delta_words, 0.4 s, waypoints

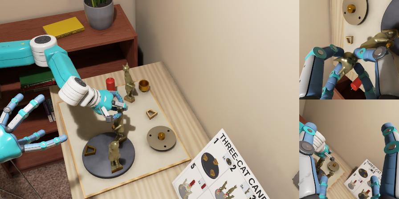R -235 541 432, 61 7 79, 76 25 -60, 126, tips 0 -73 123, 72 0 123, 0 72 123, -72 0 123. L -87 820 702, 59 74 32, -12 48 -87, 26, tips 0 20 121, 21 0 121, 0 -20 121, -21 0 122. Base. Camera 1024, 2 74 67, 100 -2 0

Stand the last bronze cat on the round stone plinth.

L left 6 up 7 near 3 open 28t500513501i513500501m500486501r488500501 B500500500
